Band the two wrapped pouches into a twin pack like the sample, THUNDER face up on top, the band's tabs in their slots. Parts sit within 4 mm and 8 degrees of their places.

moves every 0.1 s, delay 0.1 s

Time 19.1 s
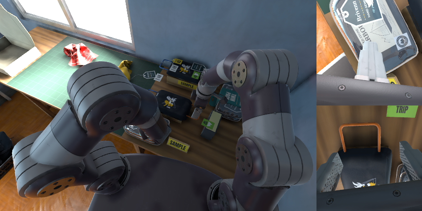C557 R541666355495600503490502401094e547557308 L485665325473587542583499556000e482550287

R432506508498446502500 L481506488499474501500
R431506508498447502500 L484506490499474500500
R433506508498450502500 L487506492500477500500
R439506507499455501500 L489506493500481500500
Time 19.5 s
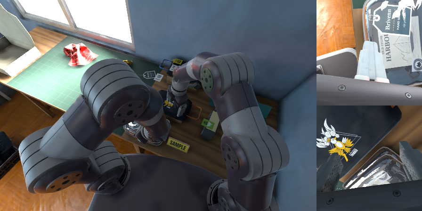C557 R516668357494600497554500416094e536564311 L478667321460587530560500580000e484551290

R450505505499463501500 L492504494500485500500
R465503503499474501500 L495502495500489500500
R479502502500484501500 L497501497500494500500
hold
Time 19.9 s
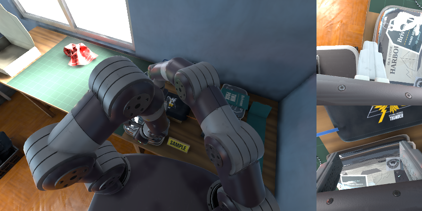C557 R496670359497600492590499456094e524573314 L475669319455587521541500591000e486552294

R498499500 L501500499500499500500
L501499499
hold
R501499499500500500500
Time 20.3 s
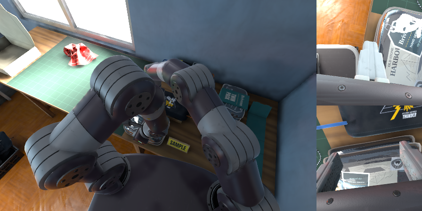C557 R493671360497600492592500461094e522574314 L475669319454587519538500592000e486553294

R501499499
L502499498
hold
hold
hold
